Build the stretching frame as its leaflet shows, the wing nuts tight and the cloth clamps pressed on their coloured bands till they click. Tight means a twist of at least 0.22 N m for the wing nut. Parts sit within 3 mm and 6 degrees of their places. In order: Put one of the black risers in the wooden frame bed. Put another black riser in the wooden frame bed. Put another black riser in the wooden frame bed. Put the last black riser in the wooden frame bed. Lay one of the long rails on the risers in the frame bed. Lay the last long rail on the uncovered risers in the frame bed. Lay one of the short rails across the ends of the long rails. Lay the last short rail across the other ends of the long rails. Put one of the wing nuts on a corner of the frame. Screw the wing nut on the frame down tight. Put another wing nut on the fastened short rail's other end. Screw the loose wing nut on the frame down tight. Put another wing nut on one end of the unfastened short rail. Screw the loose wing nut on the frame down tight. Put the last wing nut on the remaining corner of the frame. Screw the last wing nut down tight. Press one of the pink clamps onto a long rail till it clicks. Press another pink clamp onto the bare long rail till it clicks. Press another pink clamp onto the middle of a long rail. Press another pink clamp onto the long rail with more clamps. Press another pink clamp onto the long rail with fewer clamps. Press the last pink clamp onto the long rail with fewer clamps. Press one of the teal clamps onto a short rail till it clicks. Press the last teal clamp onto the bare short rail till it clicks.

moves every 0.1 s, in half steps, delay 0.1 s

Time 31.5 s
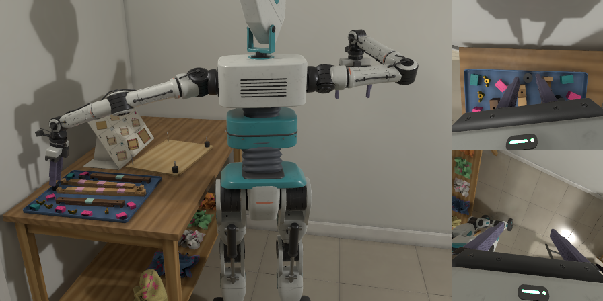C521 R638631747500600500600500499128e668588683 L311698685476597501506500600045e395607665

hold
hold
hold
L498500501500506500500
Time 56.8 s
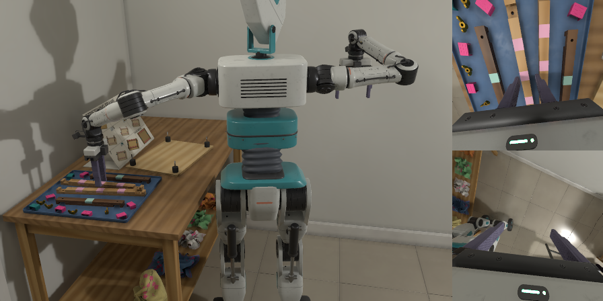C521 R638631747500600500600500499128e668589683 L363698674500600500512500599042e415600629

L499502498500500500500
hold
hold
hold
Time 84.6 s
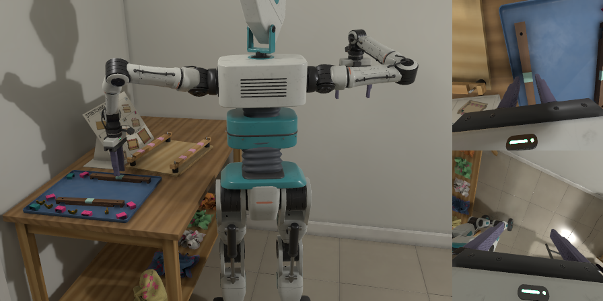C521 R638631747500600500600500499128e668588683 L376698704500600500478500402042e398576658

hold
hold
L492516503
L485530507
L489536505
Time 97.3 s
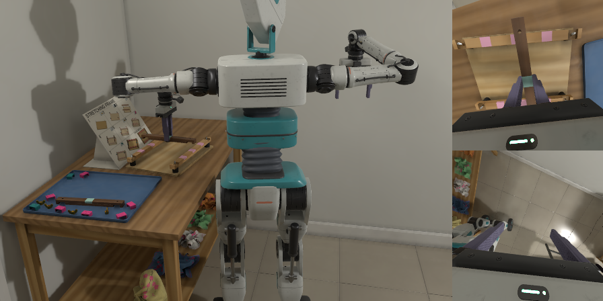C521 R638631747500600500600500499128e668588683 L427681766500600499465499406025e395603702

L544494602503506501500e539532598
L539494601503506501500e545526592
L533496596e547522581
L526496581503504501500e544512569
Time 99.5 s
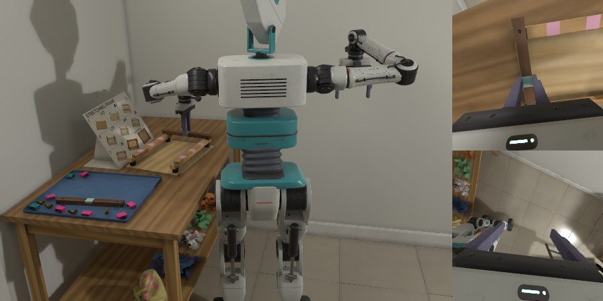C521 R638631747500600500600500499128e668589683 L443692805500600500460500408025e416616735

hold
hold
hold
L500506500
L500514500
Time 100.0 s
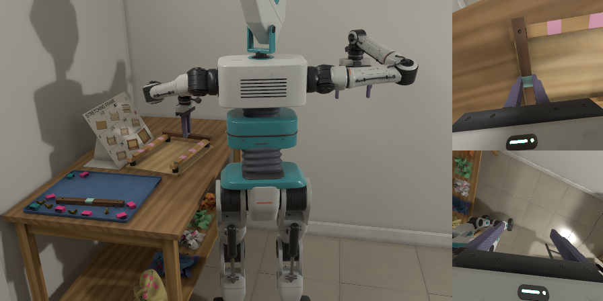C521 R638631747500600500600500499128e668589683 L443694805500600500460500408025e416617735

L500516500
L500514500
L500512500
hold
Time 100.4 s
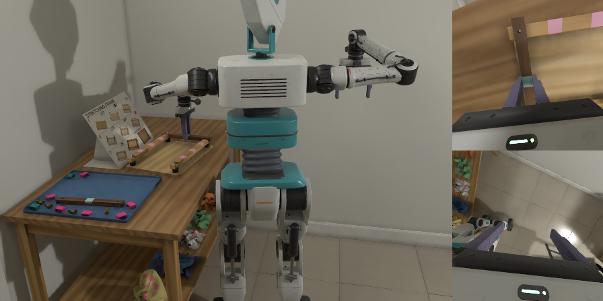C521 R638631747500600500600500499128e668589683 L443696805501600500461500408025e417617735

hold
L501506502
L502504503
L500504504
L497504502
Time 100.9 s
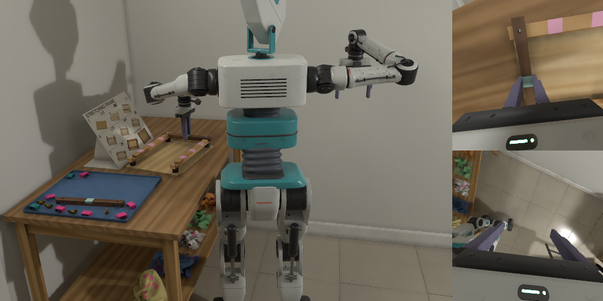C521 R638631747500600500600500499128e668589683 L443696805500600499460500408025e417617735

L496504500
L494504499
L498504497
L500504496
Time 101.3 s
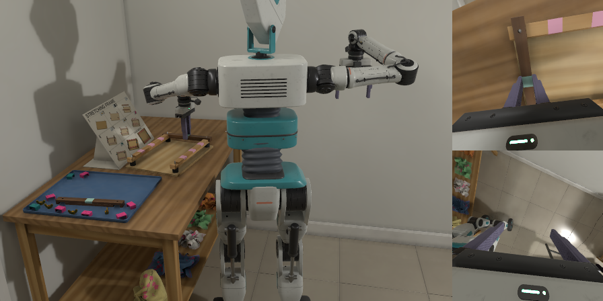C521 R638631747500600500600500499128e668589683 L443696805501600500461500408025e417617735

L502504496
L505504497
L504504500
L504500502
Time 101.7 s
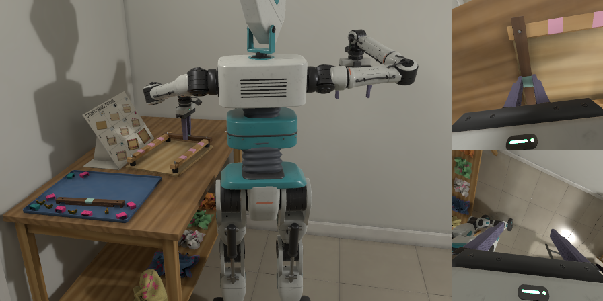C521 R638631747500600500600500499128e668589683 L443697805499600500461500408025e417618735

L502502503
L500504504
L499504503
L500504500
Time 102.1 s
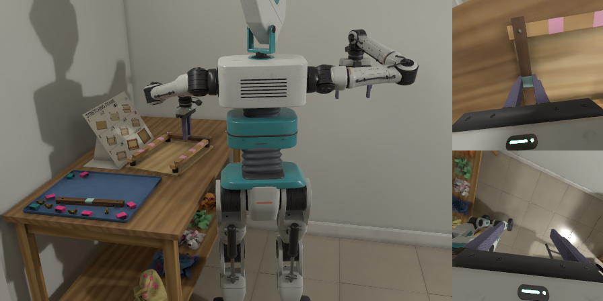C521 R638631747500600500600500499128e668589683 L443697805499600500460500408025e417618735

hold
hold
L500504500498500497517
hold
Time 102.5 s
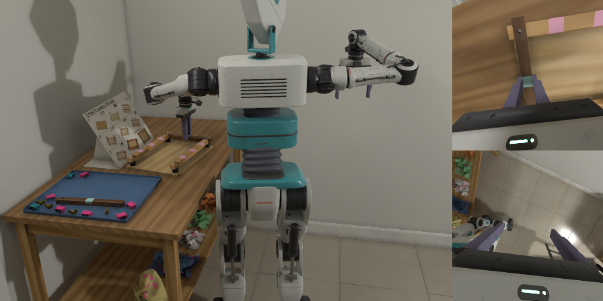C521 R638631747500600500600500499128e668589683 L443697805499600500460500408025e417618735

L500502500
hold
hold
hold
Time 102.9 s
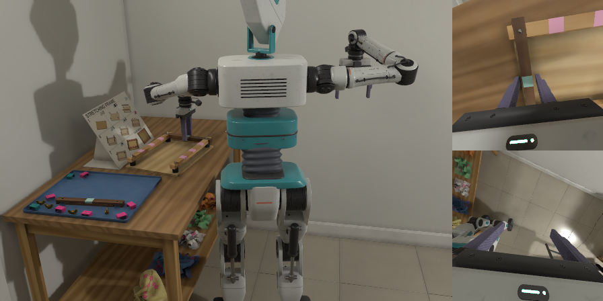C521 R638631747500600500600500499128e668589683 L443697805500600500460500408042e417618735

L499488498
L499468498
L493450493
L480440477
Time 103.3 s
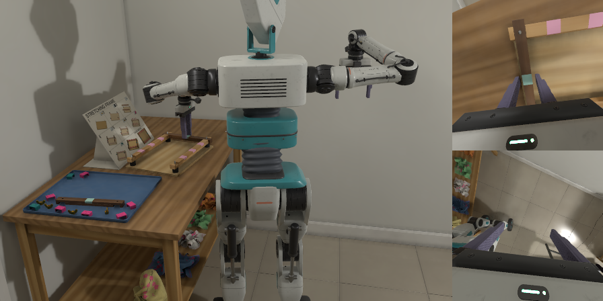C521 R638631747500600500600500499128e668589683 L442691804500600500460500408042e415616734

L459450455
L443476432
L431496418500500500500e441472422
L430502417
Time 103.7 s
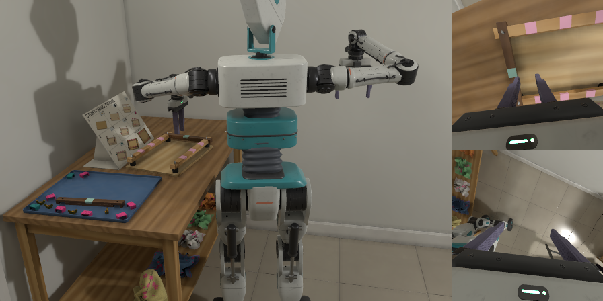C521 R638631747500600500600500499128e668589683 L431684791499600501460500408042e404610721

L429502415
L430500417
L430500417
L428500418
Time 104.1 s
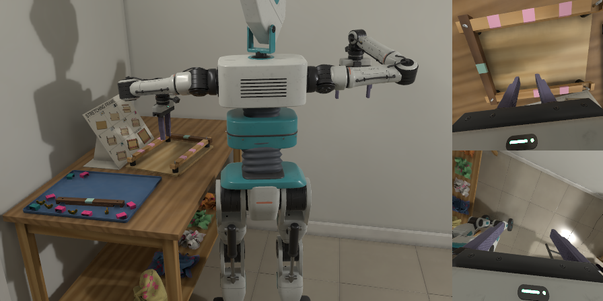C521 R638631747500600500600500499128e668588683 L415684772500600501460501408042e395602701

L427500416
L429500415
L430500417
L428500418
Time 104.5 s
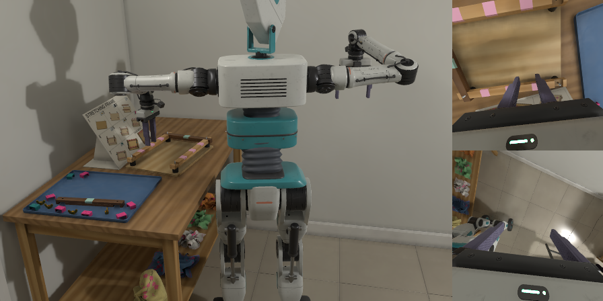C521 R638631747500600500600500499128e668588683 L400684754500600501460501408042e392591683

L427500416
L427500416e510460441
L430500417
L428502418
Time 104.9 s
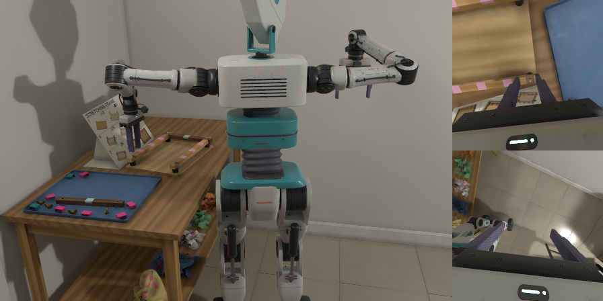C521 R638631747500600500600500499128e668589683 L384684736500600501460501408042e394581670

L430512417
L432526420
L435536425
L439538430
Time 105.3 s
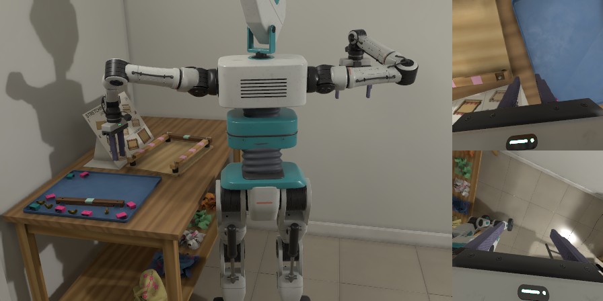C521 R638631747500600500600500499128e668589683 L369689718500600501460501408042e396577664

L448532441
L462524455
L478516473
L491506489
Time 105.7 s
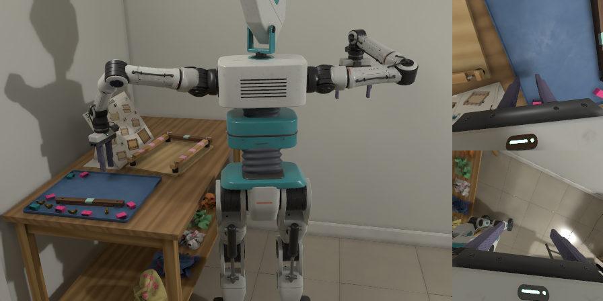C521 R638631747500600500600500499128e668589683 L361695708500600501460501408042e396579663

hold
hold
B498500505
B494500518
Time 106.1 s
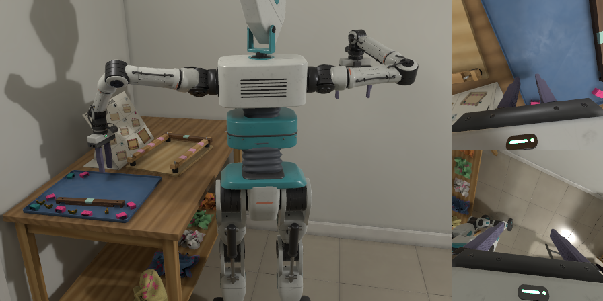C521 R637631748500600500600500500128e668589683 L360695707500600500461500408042e396579662

L500500496 B488500536
R497498499 B482499551
B479499559
R500500500 L499500498 B480499559
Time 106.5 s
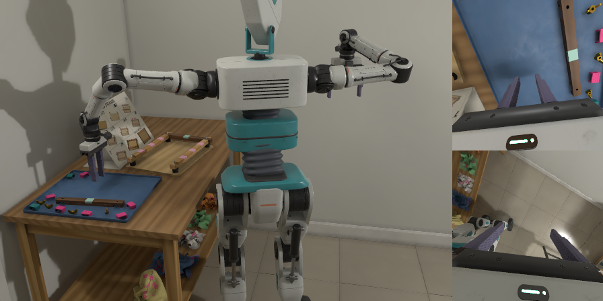C521 R626631755500600500599500514128e665589696 L357695676500600500474500403042e399579637

L500500500 B483499552
B488499538
B494500519
R503500501 L499500504
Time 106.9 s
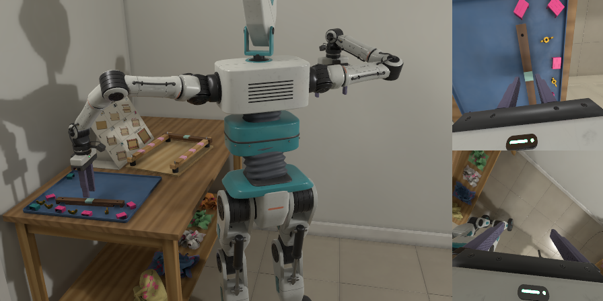C521 R615631760500600500597500525128e661589706 L358695649500600501486501401042e405579616

R503500501 L500500506
hold
hold
hold
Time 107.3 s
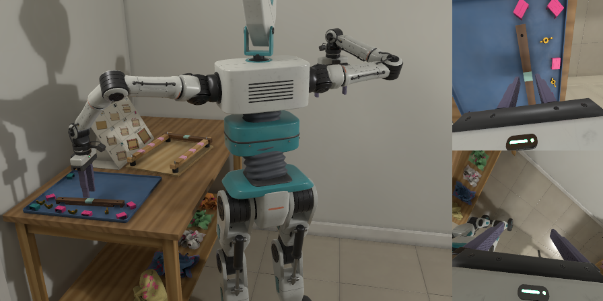C521 R616631760500600500597500525128e661589706 L358695651500600500485500401042e404579616

hold
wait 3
L498514501
L499528503
L499536503
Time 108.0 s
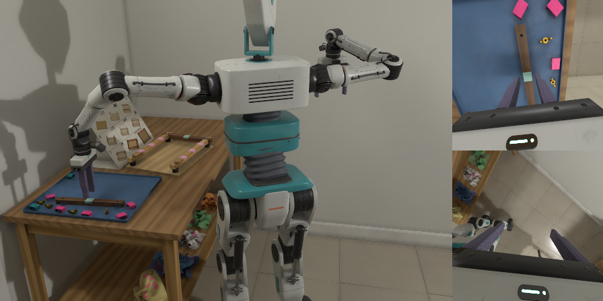C521 R616631760500600500597500525128e661589706 L358697650500600500485500401042e403580618

L498538501
L498532501
L501524502
L500512500
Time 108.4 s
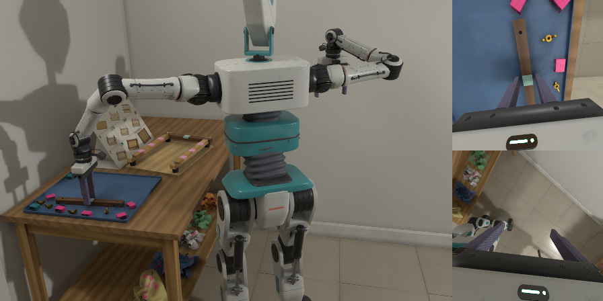C521 R616631760500600500597500525128e661589706 L358704651500600500485500401042e401583621

hold
hold
hold
L500500500500502500460
L500500500500502500460
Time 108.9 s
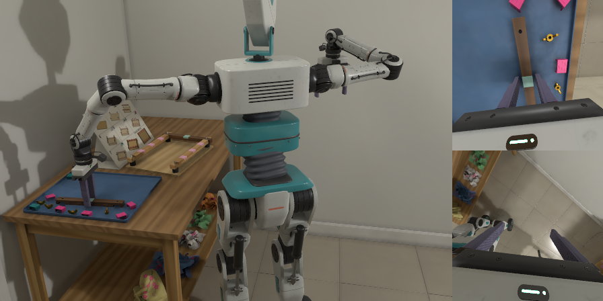C521 R616631760500600500597500525128e661589706 L358705651500600500485500401042e401584621

L500500500500500500460
hold
L500500500500500500460
hold
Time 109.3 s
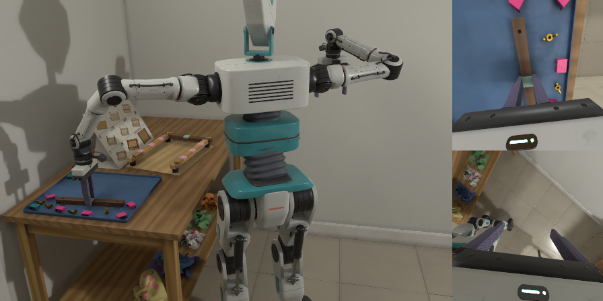C521 R616631760500600500597500525128e661589706 L358705651500600500485500401025e401584621

L500488500
L500468500
L507452508
L519440526500502500500
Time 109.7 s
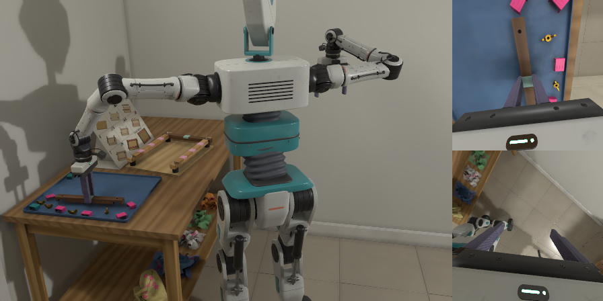C521 R616631760500600500597500525128e661589706 L358699652500600500485500401025e403581618

L532446549500504500500
L547466569500506500500
L556480583499508498500
L560482588499510498500
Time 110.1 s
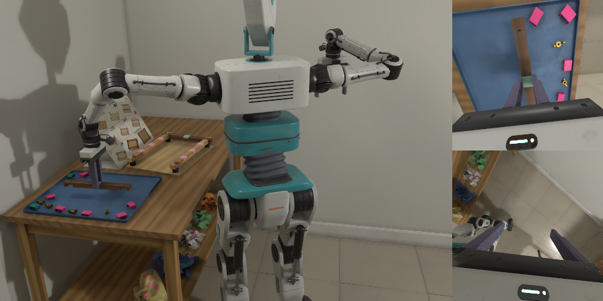C521 R616631760500600500597500525128e661589706 L368691665499600500480500402025e404577618

L560482588502510499500
L559482586502508499500
L559482586500508500500
L560482588500508500500
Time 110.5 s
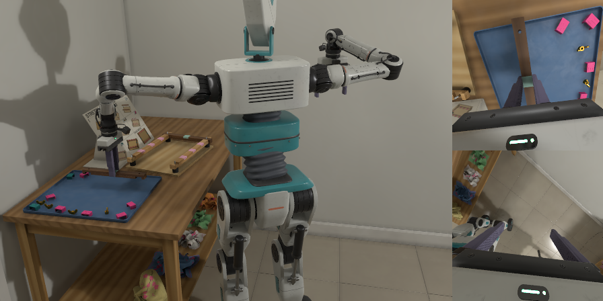C521 R616631760500600500597500525128e661589706 L380687684499600500474500404025e400580623

L560482588501508497500
L559482586501508497500
L559482586500510500500
L559482586500510500500
